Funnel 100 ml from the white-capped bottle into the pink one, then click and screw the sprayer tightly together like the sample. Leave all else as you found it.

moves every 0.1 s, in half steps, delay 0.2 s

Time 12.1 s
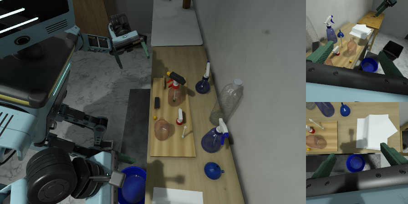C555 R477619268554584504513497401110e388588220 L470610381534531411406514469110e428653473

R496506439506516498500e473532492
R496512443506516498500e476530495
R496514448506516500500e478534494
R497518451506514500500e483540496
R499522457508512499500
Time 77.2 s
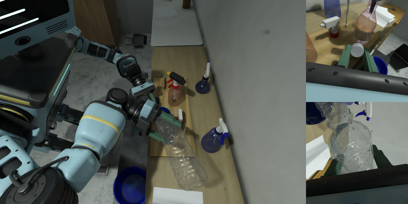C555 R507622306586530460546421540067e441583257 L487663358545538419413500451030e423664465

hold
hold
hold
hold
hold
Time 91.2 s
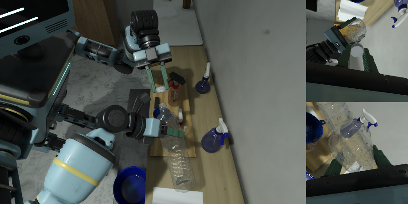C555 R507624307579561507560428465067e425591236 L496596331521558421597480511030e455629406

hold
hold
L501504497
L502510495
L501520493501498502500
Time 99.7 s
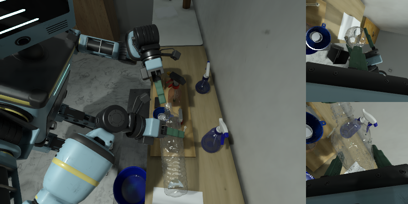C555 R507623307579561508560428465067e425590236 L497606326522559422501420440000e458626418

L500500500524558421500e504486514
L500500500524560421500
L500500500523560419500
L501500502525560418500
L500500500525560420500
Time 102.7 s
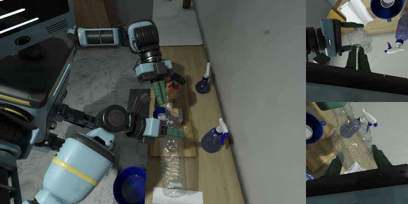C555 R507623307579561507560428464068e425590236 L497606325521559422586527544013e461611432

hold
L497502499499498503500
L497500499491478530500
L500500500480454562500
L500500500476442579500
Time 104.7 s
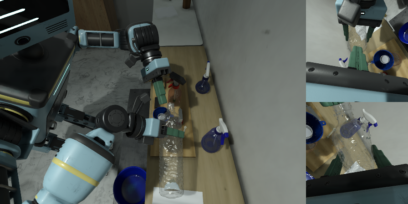C555 R507623307579561508560428465067e425590236 L497606325522558422453576544000e460615429

hold
L500500500502504495500
L500500500509522470500
L500500500516542446500
L500500500520550433500
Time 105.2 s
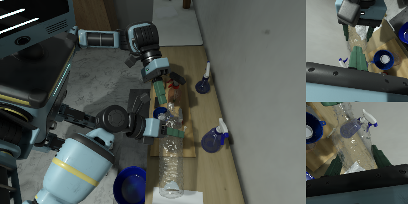C555 R507623307579561508560428465067e425590236 L497606325522559422455577545000e460615429

L500500500521552431500
L499500498521552431500e501494502
L500500500520552433500
L500500500520552433500
L500498500521552431500
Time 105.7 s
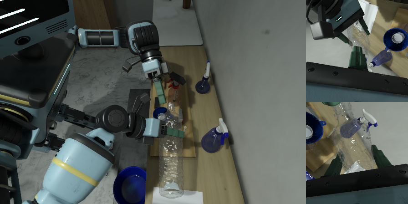C555 R507624307579561508560428465067e425590236 L497606325522559422525574563000e461613431

L500500500520552429500
L500500500519548436500
L500500500512530460500
L500500500505510485500
hold
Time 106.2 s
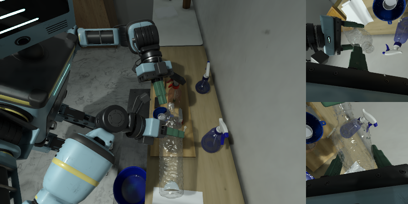C555 R507623307579561508560428465067e425590236 L497606325521559422586527544000e461610432

L500500500500500500500
hold
hold
L500500500500500500540
L500500500500500500540
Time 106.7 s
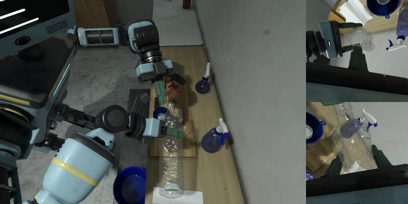C555 R507623307579561508560428465067e425590236 L497606325522559422589520540000e461610432

L500500500500500500540
L500500500500500500527
hold
hold
L500500500498496505500
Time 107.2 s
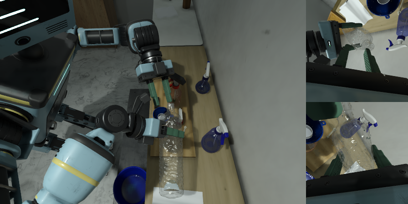C555 R507623307579561508560428465067e425590236 L497606325522559422589520540042e461610432

L500500500490474534500
L500500500481452564500
L500500500476440579500
L500500500475438582500
L500500500475438582500
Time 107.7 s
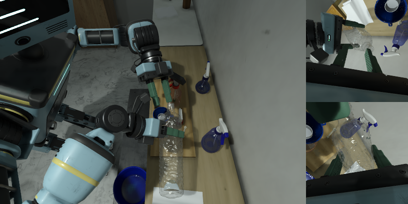C555 R507623307579561508560428465067e425590236 L497606325522559422573543553042e461611432

L500500500475440582500
L500500500474438584500
L500500500476442577500e498518490
L499500498486464549500
L499500498494486518500
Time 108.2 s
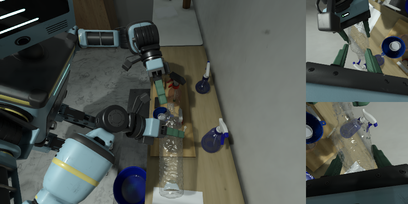C555 R507623307579561508560428465067e425590236 L497606325522559422486581557042e461613430

L500500500
L501500502500500500460
L501500502500502500460
L500500500500500500467
hold
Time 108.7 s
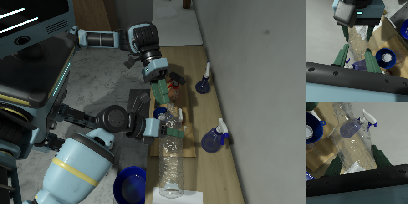C555 R507623307579561508560428465067e425590236 L497606325522559422460578547033e460615429

hold
hold
hold
hold
hold
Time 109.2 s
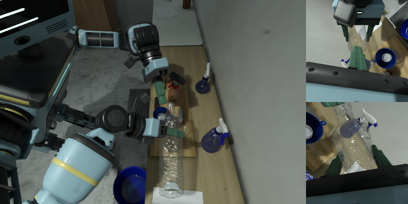C555 R507623307579561508560428465067e425590236 L497606325522559422460578547000e460615429

L500500500511526465500
L500500500521552431500
L500500500523560419500
L500500500525562418500
L500500500525562418500
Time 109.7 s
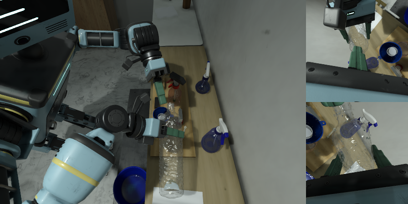C555 R507623307579561508560428465067e425590236 L497606325522559422490581558000e461614430

L500500500525560418500
L500500500525562418500
L500500500524558423500
L500500500514536451500
hold
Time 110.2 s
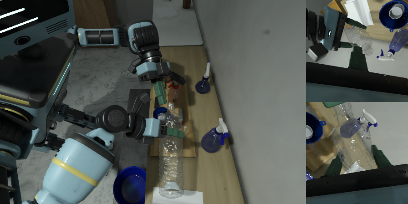C555 R507623307579561508560428465067e424590236 L497606325522558422575542552000e461611432

L500500500501502497500
L500500500
L500500500500500500540
L500500500500500500540
L500500500500500500540
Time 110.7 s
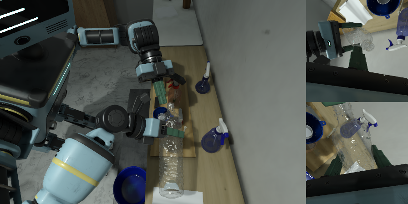C555 R507623307579561508560428465067e425590236 L497606325522558422589520540000e461610432

L500500500501500502529
hold
hold
L500500500498496505500
L500500500490474532500
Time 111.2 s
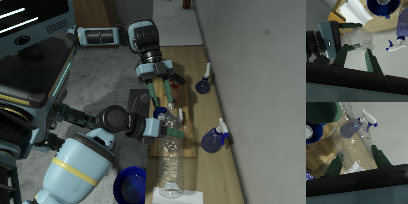C555 R507623307579561508560428465067e425590236 L497606325521559422589521540042e461610432

L500500500481452564500
L500500500476440579500
L500500500475438582500
L500500500475438582500e499518492
L500502500473438582500
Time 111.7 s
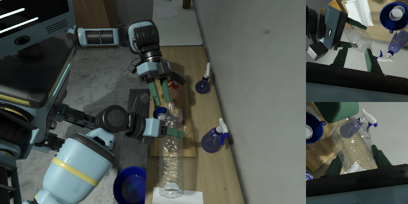C555 R507623307579561508560428465067e424590236 L497606325522559422558556559042e461611431

L500500500474438584500
L499500498478444576500
L500500500486464549500
L500500500494486518500
hold
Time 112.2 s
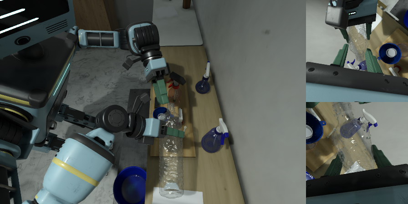C555 R507623307579561508560428465067e425590236 L497606325521559422469580552042e461615429

L500500500500500500460
L500500500502500499460
L500500500501500497462
hold
hold
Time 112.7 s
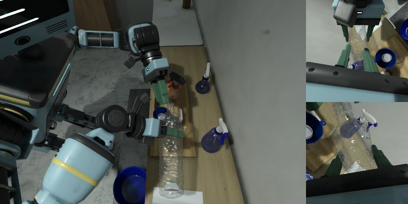C555 R507623307579561508560428465067e425590236 L497606325522559422460578548024e460615429

hold
hold
hold
hold
hold
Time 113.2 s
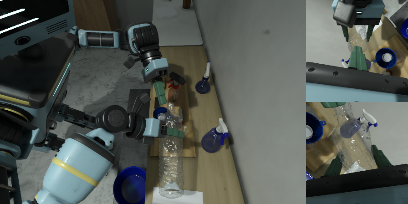C555 R507623307579561508560428465067e425590236 L497606325522559422460578548000e460615429

hold
hold
hold
L497494508
L495486519
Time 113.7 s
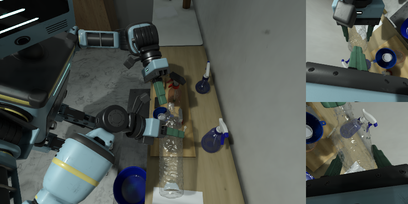C555 R507623307579561508560428465067e425590236 L497606325522559422460578548000e460615429

L489474535499500503500
R502500499502500499500 L485466547496498506540
R505502496509496501500 L481472553491492519540
R508502492519494503500 L478484552485484532540
R511504489528492504500 L476496547477476549539
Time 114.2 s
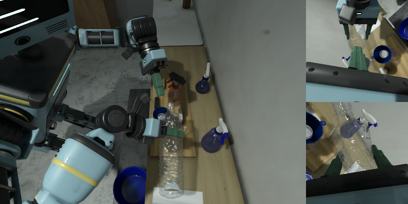C555 R507623307579561508559428464067e424590236 L495601332522558422459578546000e460614434

R514506488534492503500 L475504545471472560500
R516506487536490504500 L475510545468470565500
R516504487535490505500 L475510545469470567500
R514504486535490505500 L475510543470474569500
R514502486536490504500 L475510545471476571500
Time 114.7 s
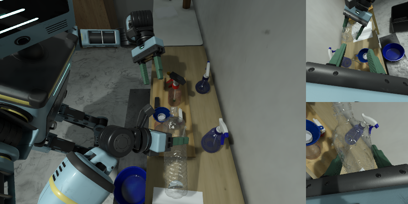C555 R510625304576559529565441452067e418596230 L489600345515549414419557518052e457623446

R514502486536490504500 L475508545473478572500
R514504486536488504500 L475510545474480573500
R514502486536490503500 L475510543476482573500
R515500485536490504500 L475510545477484575500
R515500485536490504500 L475508545477488575500
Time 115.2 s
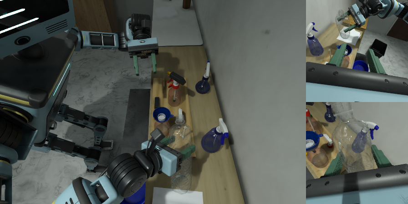C555 R514626300569548554572462442067e412602227 L482602357508534406401495489052e448636458

R513502484536490504500 L475510545478490576500e457540533
R513502484536490504500 L475510545479492576500e457536531
R513500484536490504500 L473508546480494577500
R514500486534490503500 L474508547482498577500
R512504486531492502500 L476510547484500576500
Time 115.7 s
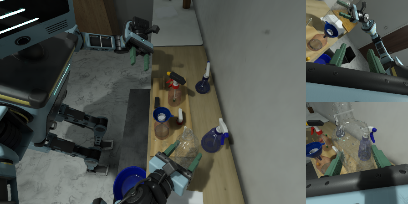C555 R518626296562528573578485440067e412613227 L476605370501518402430430486052e437646468

R509514490525494503500 L480508541485500569500
R506522493516496502500 L481506534487500557500
R503528497 L486504523491502541500
R500528500 L493504514495502524500
R500524500 L499502507496500512500
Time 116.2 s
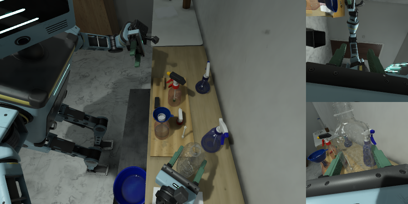C555 R520628292556510582583502444067e414624230 L470607381496503400489401498052e425651477

R500514500 L499500503
R500506500
hold
hold
hold
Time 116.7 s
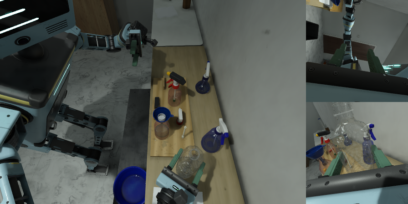C555 R520633292556510582583502444067e414627231 L469607383495500400501400500052e423652479

hold
hold
hold
hold
hold
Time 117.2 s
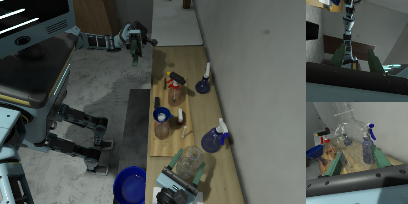C555 R520633292556510582583502444067e414627231 L469607383495500400500400500052e423652479

hold
hold
R501500502
R501500502497500499500
R500500504494500500500
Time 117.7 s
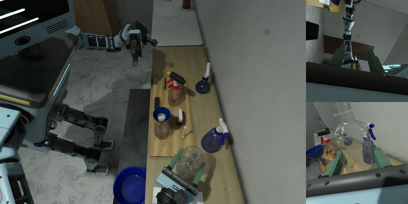C555 R520633292556510582583502444067e414627231 L469607383495500400500400500052e423652479

R500500506490500502500
R500502506489500500500
hold
R498500501498498501500
Re502492499
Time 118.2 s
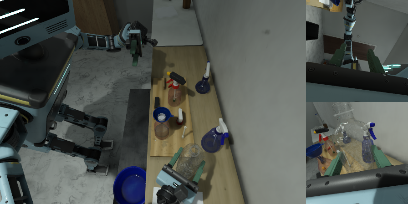C555 R521634293556515581583499444067e415625230 L469607383495500400500400500052e423652479

R500500500500500500500
hold
hold
hold
hold
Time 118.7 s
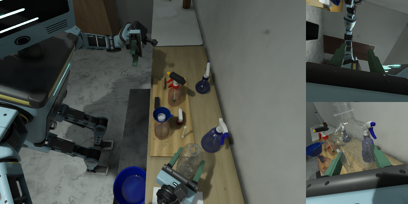C555 R520634294556516582583499444067e415624230 L469607383495500400500400500052e423652479

R500504500
R500508500
R501510502
R501510502
R500510500
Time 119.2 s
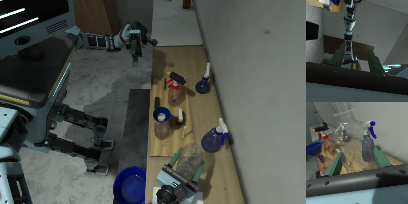C555 R520635293556516582583498444067e415624230 L469607383495500400500400500052e423652479

R500510500
R500500500
hold
hold
hold
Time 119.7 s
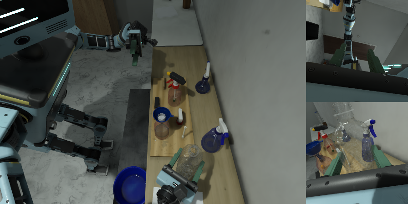C555 R521636294556516582583498444067e415625231 L469607383495500400500400500052e423652479

hold
hold
hold
R500500500500500500529
hold
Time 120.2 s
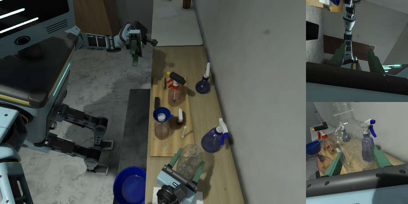C555 R521636294556516582583498444067e415625231 L469607383495500400500400500052e423652479

hold
hold
hold
R498500501
hold
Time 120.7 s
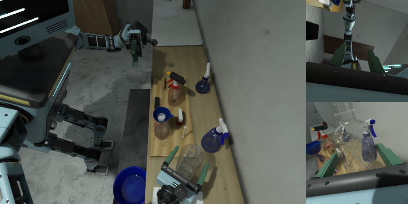C555 R521636294556516582583498444096e415625231 L469607383495500400500400500052e423652479

hold
hold
hold
hold
hold
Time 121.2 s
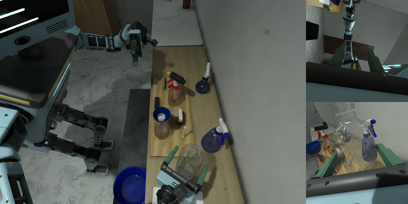C555 R520636294556516582583498444096e415625231 L469607383495500400500400500052e423652479

hold
hold
hold
hold
hold
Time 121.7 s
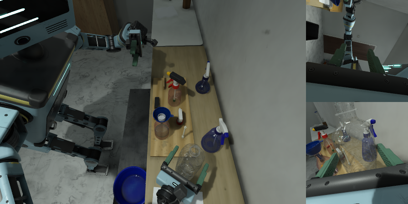C555 R520636294556516582583498444096e415625231 L469607383495500400500400500052e423652479

hold
hold
hold
hold
hold
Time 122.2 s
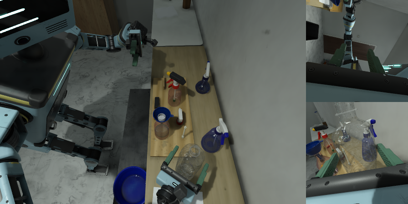C555 R520636294556516582583498444096e415625231 L469607383495500400500400500052e423652479

hold
hold
hold
hold
hold
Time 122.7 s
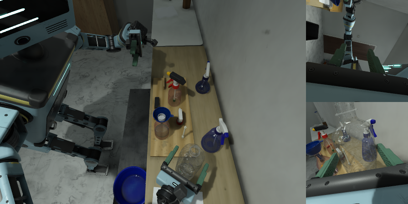C555 R520636294556516582583498444096e415625231 L469607383495500400500400500052e423652479

hold
hold
hold
hold
hold
